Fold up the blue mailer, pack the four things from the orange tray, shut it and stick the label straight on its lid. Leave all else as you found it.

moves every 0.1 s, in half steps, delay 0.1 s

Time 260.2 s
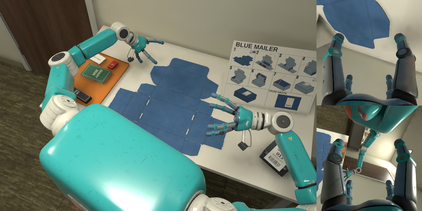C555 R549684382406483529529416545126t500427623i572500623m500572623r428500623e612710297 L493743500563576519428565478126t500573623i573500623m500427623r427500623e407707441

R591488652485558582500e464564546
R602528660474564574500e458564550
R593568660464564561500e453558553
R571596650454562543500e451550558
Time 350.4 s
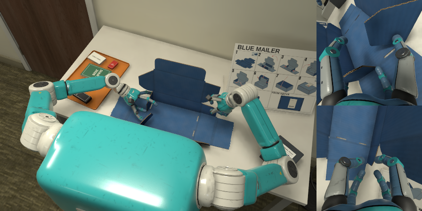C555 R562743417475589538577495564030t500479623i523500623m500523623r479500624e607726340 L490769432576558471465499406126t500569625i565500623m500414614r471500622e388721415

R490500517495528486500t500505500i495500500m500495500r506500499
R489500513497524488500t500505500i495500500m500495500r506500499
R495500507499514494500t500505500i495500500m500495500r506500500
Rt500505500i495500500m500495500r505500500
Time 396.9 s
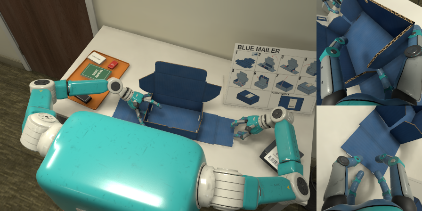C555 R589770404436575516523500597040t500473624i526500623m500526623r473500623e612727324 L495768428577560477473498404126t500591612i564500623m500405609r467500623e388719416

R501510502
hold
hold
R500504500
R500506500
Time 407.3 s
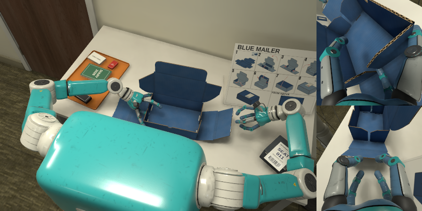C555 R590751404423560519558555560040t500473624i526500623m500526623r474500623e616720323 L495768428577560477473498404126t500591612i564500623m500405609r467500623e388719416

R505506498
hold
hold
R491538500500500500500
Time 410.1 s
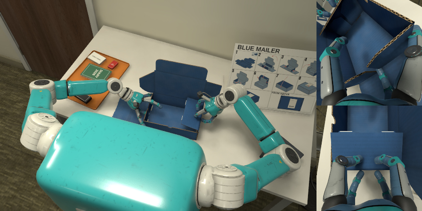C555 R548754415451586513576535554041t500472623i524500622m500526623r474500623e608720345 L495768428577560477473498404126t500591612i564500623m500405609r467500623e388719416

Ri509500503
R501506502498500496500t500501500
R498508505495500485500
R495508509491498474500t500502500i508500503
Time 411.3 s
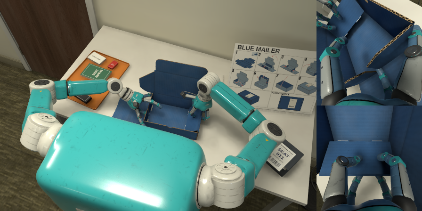C555 R548762420498600501586501552041t500472623i531500625m500527623r473500623e596713365 L495768428577560477473498404126t500591612i564500623m500405609r467500623e388719416

R505532502498500496500i496500499
Rr501500500
Ri497500499
hold
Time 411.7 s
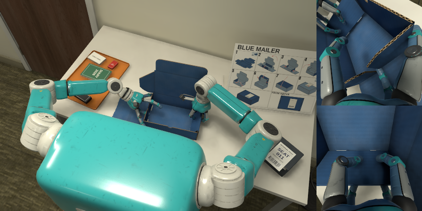C555 R548765421500600501586500552040t500474623i528500624m500527623r473500623e595715365 L495768428577560477473498404126t500591612i564500623m500405609r467500623e388719416

Ri498500499
Ri498500499
Ri498500499
R504502500t500499500m500495500r505500500
R508506499i499500500
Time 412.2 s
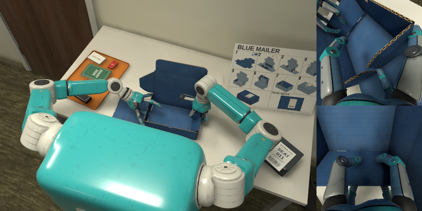C555 R548766421500600500586500552040t500474623i528500623m500527623r474500623e595715365 L495768428577560477473498404126t500591612i564500623m500405609r467500623e388719416

R510510498m500495500r505500500
R510510498m500495500r505500500
R510510498t500499501m500495500r505500500
R512510497500498500500m500495500r505500500
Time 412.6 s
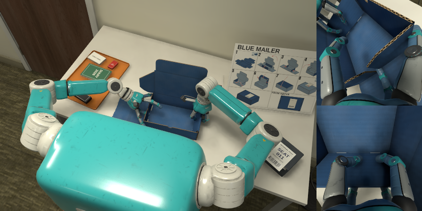C555 R550767420500600501586500552035t500472623i528500623m500521623r479500623e596716363 L495768428577560477473498404126t500591612i564500623m500405609r467500623e388719416

R510508498m500495500r505500500
Rm500495500r505500500
Rm500495500r506500500
Rm500494500r506500500
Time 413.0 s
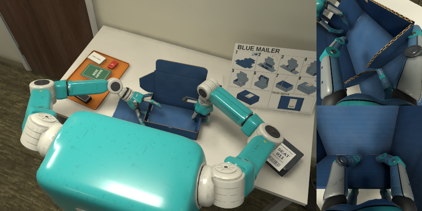C555 R551769420499600501585500553031t500471624i528500624m500516623r485500623e597716363 L495768428577560477473498404126t500591612i564500623m500405609r467500623e388719416

Rm500494500r506500500
Rm500494500r506500500
Rm500494500r506500500
Rm500494499r506500499
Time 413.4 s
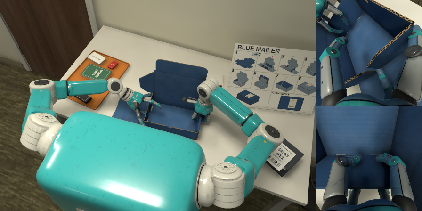C555 R551769420499600501585500553025t500471624i528500624m500510624r491500624e597716363 L495768428577560477473498404126t500591612i564500623m500405609r467500623e388719416

Rt500502499i498500499m500496498r503500498
Rt500516494i479500491m500480487r520500486 Lt500507494m500496497r489500498
Rt500528486i463500478m500467470r533500470 Lt500508493m500496496r490500497
Rt500533480i457500469m500462458r539500458 Lt500505495r490500498
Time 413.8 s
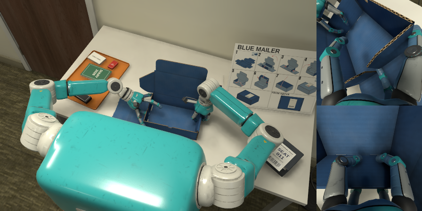C555 R551769420499600500585500553012t500480621i520500620m500505622r495500622e597716363 L495769428577560477473498404126t500596608i564500623m500401606r471500621e388719416

R500498500t500521487i468500478m500466465r535500465 Lt500502497m500501500r486500500
Rt500522486i466500475m500464461r537500461 Lt500501499m500499499r481500502
Lm500498498
hold
Rt500520488i468500478m500465465r535500465
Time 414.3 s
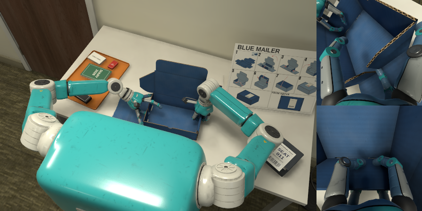C555 R551769420500600501585500553010t500482620i519500620m500505622r495500622e597716363 L495769428577560478473498404126t500599605i564500623m500400605r470500621e388719416

Rt500514492i475500485m500471474r530500474 Lm500501500r484500502
Rt500513493i476500486m500471475r529500475 Lr481500502
hold
Lm500499499
hold
L496510500498500496500
L488498503500496491500
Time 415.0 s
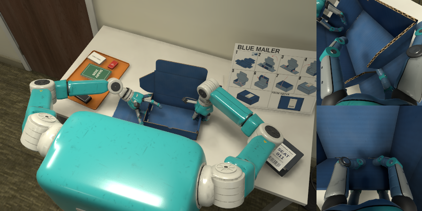C555 R551769420500600501585500553011t500481620i519500620m500505622r495500622e597716363 L495769428577560478474498404126t500599605i564500623m500400605r469500621e388719416

Rt500515492i474501484m500470473r531500473 L469492509500496491500r481500502
Rt500518489i470501480m500467468r534500468 L444494516500498496500m500500499r481500501
Rt500521487i467501476m500465463r536500463 L433494512r482500500
Rt500522486i466501474m500463461r537500461 L432492499r486500498
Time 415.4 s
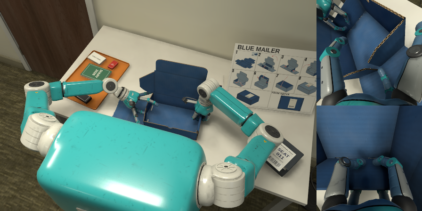C555 R551769420500600501585500553010t500481620i519500620m500505622r495500622e597716363 L486766430580557480476499403126t500599605i564500623m500402607r457500624e379719412

Ri466501474 L439482475r491500497
Ri466501474r537500460 L446470443r500500497e436466474
Ri466501474 L463470442r505500498e450466481
Rt500516491i471501481m500468469r533500469 L484484468m500496496
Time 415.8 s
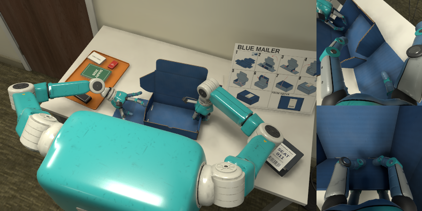C555 R551769420500600501585500553010t500482620i519500620m500505622r495500622e597716363 L475762422580557480476499403126t500599605i564500623m500403608r450500621e367713407

Rt500513493i476501485m500471474r530500474
Ri476501486
Ri476501486 Lm500498498
L510482498506496504500t500470518i495500500m500531517r506500503
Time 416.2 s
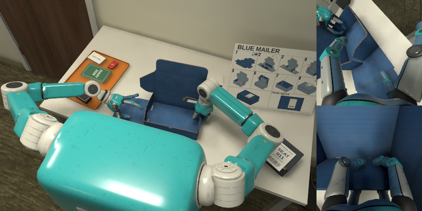C555 R551769420500600500585500553011t500481620i519500620m500505622r495500622e597716363 L474761420580557480476499403126t500599605i564500623m500401606r454500620e366712407

Rt500513493i476501486m500471475r529500475 L527450497513486510500t500469518
L545428493519482513500e522460534
L562428486524486514500t500489504i495500500m500513504r505500501e546494534
L575446482527490512500t500495501i495500500m500507501r505500500
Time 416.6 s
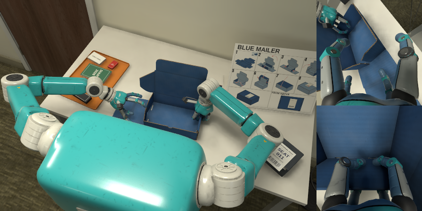C555 R551769420500600500585500553011t500481620i519500620m500505622r495500622e597716363 L483749419576565495485510402124t500569623i559500623m500431623r460500623e372706413

L587468479528498509500i495500500m500506500r505500500
L594486474527506508500t500497500i495500500m500505500r505500500
Ri476501486 L597498468527510508500t500495500i495500500m500505500r505500500
Ri476501486m500471474 L597502466527510506500t500492500i495500500m500505500r505500500
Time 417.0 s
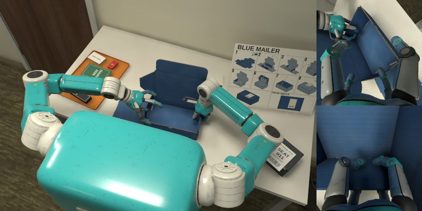C555 R551769420500600500585500553011t500481620i519500620m500505622r495500622e597716363 L501745415572569506482527405114t500565623i554500623m500437623r465500623e394713421

Ri476501486 L597502466525512507500t500491500i495500500m500505500r505500500e618512516
Ri476501486 L595502467526512508500t500492500i495500500m500505500r505500500e620500510
Ri476501486m500470473 L595502467527512508500t500493500i495500500m500505500r505500500e618496500
Rt500513494i476501486 L579502472522510506500t500493500i495500500m500505500r505500500e598496494
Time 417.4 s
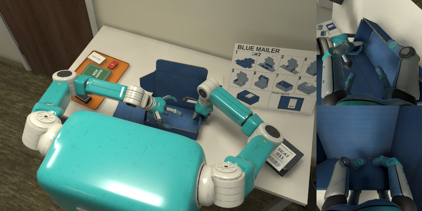C555 R551769420500600500585500553011t500481620i519500620m500505622r495500622e597716363 L524747408568572515471545416097t500554623i548500623m500444623r471500623e420714424

Ri476501485m500471475 L543500483t500494500i495500500m500505500r505500500e550496495
Rt500513493i476501485 Lt500494500i495500500m500505500r505500500
Ri476501485 Lt500495500i495500500m500505500r505500500
Ri476501485 Lt500495500i495500500m500505500r505500500
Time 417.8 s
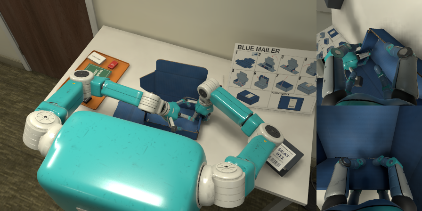C555 R551769420500600500585500553011t500481621i519500620m500505622r495500622e597716363 L530747406568572516469548418084t500547623i542500623m500449623r476500623e427713423

Ri476502486m500470474 Lt500495500i495500500m500505500r505500500
Ri476502485m500471475 Lt500495500i495500500m500505500r505500500
Ri476502486m500470474 Lt500495500i495500500m500505500r505500500
Ri476502486 Lt500495500i495500500m500505500r505500500
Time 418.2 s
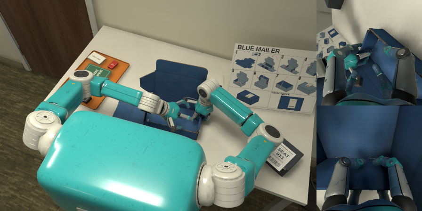C555 R551769420500600500585500553011t500481621i519500620m500505622r495500622e597716363 L530747406568572516469548418074t500542623i538500623m500454623r481500623e426713423

Ri476502485m500471475 Lt500495500i495500500m500505500r506500500
Ri476502485 Lt500495500i495500500m500505500r506500500
Ri476502486m500470473 Lt500495500i495500500m500505500r506500500
Ri476502485m500471475 Lt500494500i495500500m500505500r506500500
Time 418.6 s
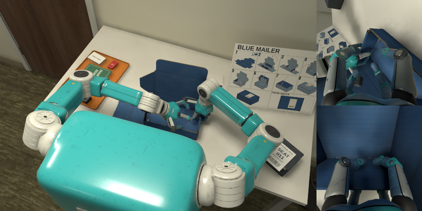C555 R551769420500600500585500553011t500481621i519500620m500505622r495500622e597716363 L530747406568572516469548418062t500535623i531500623m500460623r488500624e426713423

Ri475502485 Lt500494500i495500500m500505500r506500500
Ri475502485 Lt500494500i495500500m500505500r506500499
Ri476502486m500470473 Lt500494500i495500500m500505500r506500499
Ri476502486 Lt500494500i495500500m500505500
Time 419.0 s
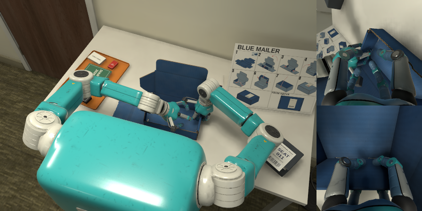C555 R551769420500600500585500553011t500481621i519500620m500505622r495500622e597716363 L530747406568572516469548418051t500529623i527500623m500465623r494500623e426713423

Ri476502486 Lt500494500i495500500m500505500r503500500
Ri475502485m500471475 Lt500494500i495500500m500505500
Ri475502485 Lt500494500i495500500m500505500
Ri476502486m500470473 Lt500494500i495500500m500505500
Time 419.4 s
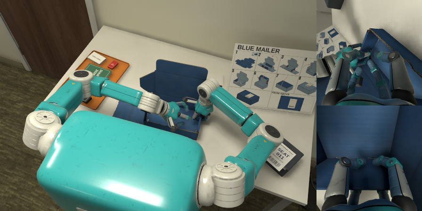C555 R551769420500600500585500553011t500481621i519500620m500505622r495500622e597716363 L530747406568572516469548418038t500522623i521500623m500470623r497500623e426713423

Ri476502486 Lt500494500i495500500m500505500
Rt500512494i476502486m500470472 Lt500494500i495500500m500505500
Rt500513493i475502485m500471475 Lt500494500i494500500m500505500
Ri475502485 Lt500494500i494500500m500505500
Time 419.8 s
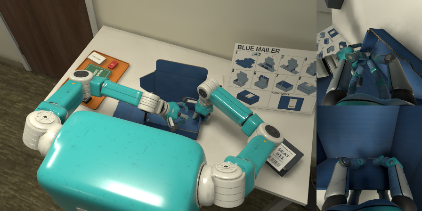C555 R551769420500600500585500553011t500481621i519500620m500505622r495500622e597716363 L530747406568572516469548418024t500514624i515500624m500476623r497500623e426713423

Ri475502485 L503498497t500494500i494500500m500505500
Rt500512494i476502486m500470472 L535504491503500501500t500494500i494500500m500505500
Ri476502486 L577512481t500493499i494500500m500505500
Ri476502486m500469472 L581520480503502501500t500493499i494500500m500505500
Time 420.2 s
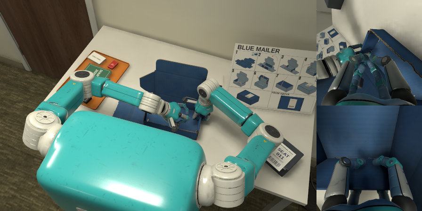C555 R551769420500600500585500553011t500481621i519500620m500505622r495500622e597716363 L538749405568572517468549419014t500509625i509500624m500482623r497500624e435714421

Rt500513493i475502485m500471475 L556522484i494500499m500505500
Ri475502485 L525520493m500505500
Ri475502485 L507516497m500505500
Rt500512494i476502486m500469472 L499514498m500505500
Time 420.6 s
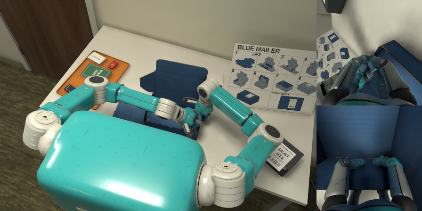C555 R551769420500600500585500553011t500481621i519500620m500505622r495500622e597716363 L546753403567572517468549419009t500508626i507500625m500486623r496500624e441717417

Ri475502485m500471475 L496514500m500506500r501500499
Rt500513493i475502485 L495518502t500496498m500506500e497504499
Ri475502485 L495524502t500497498m500506499e497504499
Rt500514492i473502483m500470473r531500473 Lm500507499
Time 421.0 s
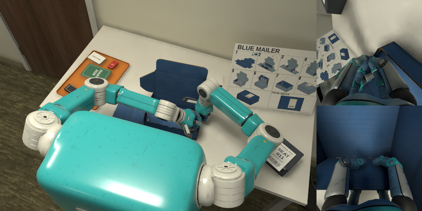C555 R551769420500600501585500552011t500481621i519500621m500505622r495500622e597716363 L546754402569570517468550420002t500506624i507500625m500491625r494500624e441717417

Rt500517490i470502479m500467468r534500468 Lt500488493i482500489m500517490r516500490
Rt500520488i467502475m500464463r536500463 Lt500477483i467500473m500531474r531500474
Rt500521487i465502473m500463461r537500461 Lt500468471i458500454m500540456r541500455
Ri465502473 Lt500468472
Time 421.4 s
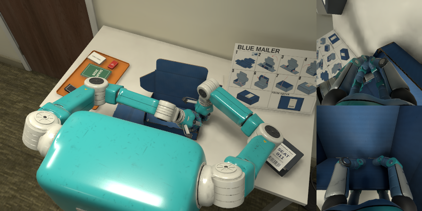C555 R551769420500600501585500552010t500482620i519500621m500505622r495500622e597716363 L546754402569570516468550420000t500505623i505500624m500494623r496500623e441717417

Ri466502474r537500459 L493522505m500537459r540500456
Ri466502475m500463459 L493524505
Rt501520488i466502475 L493528505
Ri466502475m500463458r538500458 L493530505
Ri466502475
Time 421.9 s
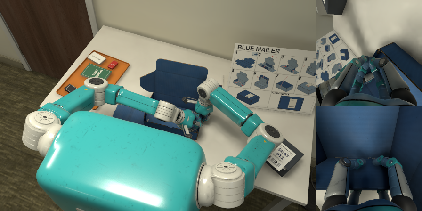C555 R551769420500600501585500552010t500482620i519500621m500505622r495500622e597716363 L546754402570570516468551420000t500504623i505500624m500494623r496500623e441717417

Ri466502475
Ri466502474m500464461r538500457
Ri466502475m500463458
Rt501518489i468502477m500464463r537500458
Rt501512494i475503485m500470473r533500468
Rt501506498i483503492m500476482r527500478
Rt500501499i491503496m500483488r521499484
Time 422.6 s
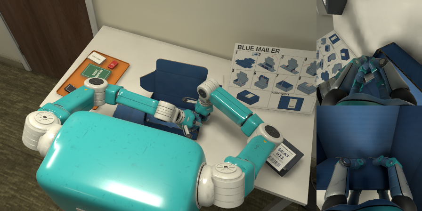C555 R551769420500600501585500552011t500481621i519500621m500505622r495500622e597716363 L546754402570570516468551420000t500504623i505500624m500494623r496500623e441717417

Rt500501500i493502497m500487492r514500492 L494530507
Rt500500499i495502498m500489494r511500494
Rt500499500i497502499m500491495r509500495
Rt500499500i498501499m500492495r508500495
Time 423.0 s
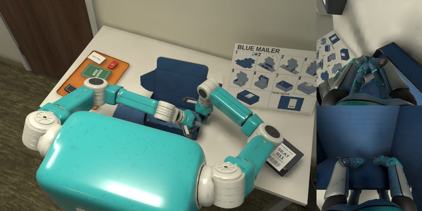C555 R551769420500600501585500552014t500479621i520500622m500506623r494500623e597716363 L546755402570570516468551420000t500504623i505500624m500494623r496500623e440718417

Rt500499500i499501499m500493496r507500496
Rt500499500i498501499m500494496
Rt500499500i498501499m500494497r506500497
Rt500499500i499501499m500495497
Ri499501499r505500497 L494532507
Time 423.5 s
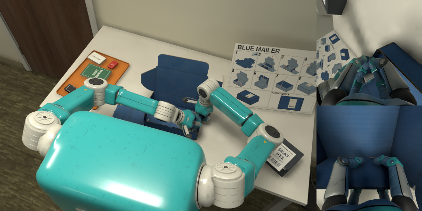C555 R551769420500600501585500552016t500477622i521500622m500507623r494500623e597716363 L545755402570570517468551420000t500504623i505500624m500494623r496500623e440718417

L492536508
L492540508
Ri499500500 L492542508
Rm500495498r505500498 L492542508
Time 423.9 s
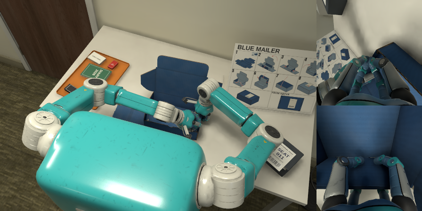C555 R551769420500600501585500553017t500476622i522500622m500507623r493500623e597716363 L545755402570569516468551420000t500504623i505500624m500494623r495500623e440718417

Lm500537460
hold
hold
Ri500500499m500496498r504500498 L494532507
Rt500497501i503500501m500506500r494500500 L499522507
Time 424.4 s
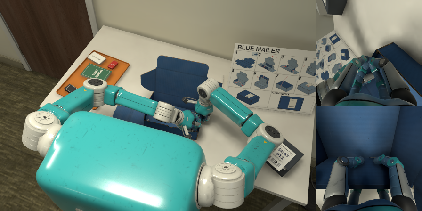C555 R551769420500600501585500553018t500476622i522500622m500508623r493500623e597716363 L545755402570570517468551420000t500504623i505500624m500494623r495500623e440718417

Rt500493501i508500501m500519500r480500500 L501514506
Rt500491501i510500501m500524500r475500500 L501504506
Ri508500501m500521500r478500500 L501492506
Rr487500500 L496480506
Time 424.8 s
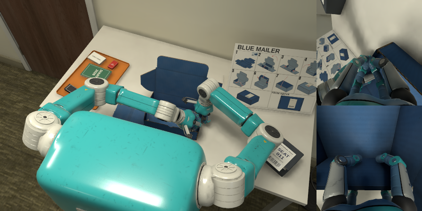C555 R551769420499600500585500553048t500468623i531500623m500529623r471500623e597716363 L546754403568572517468549419000t500505624i505500624m500494623r496500623e441717417

L476454506i460500456
L460438509e470468526
L470454507e478472520
L489484500
